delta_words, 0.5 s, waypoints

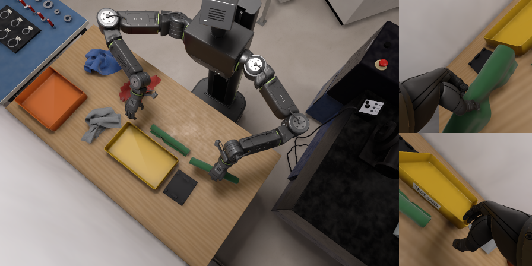R -310 1164 450, 0 100 0, -58 0 -81, 46, tips 13 10 104, 18 69 105, 4 69 105, -10 69 102, -23 71 92. L 66 1168 153, 0 100 0, 63 0 78, 23, tips 19 -14 106, 18 -51 108, 3 -48 108, -10 -42 101, -23 -40 92. Base. Camera 2095, 0 96 28, 100 0 0

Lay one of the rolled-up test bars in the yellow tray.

R away 1 open 1t500500500i500500500m500500500r500500500l500500500 L left 190 up 16 away 40 cw 8 close 15t500450477i497532485m502518490r500501499l500500500 B500500500
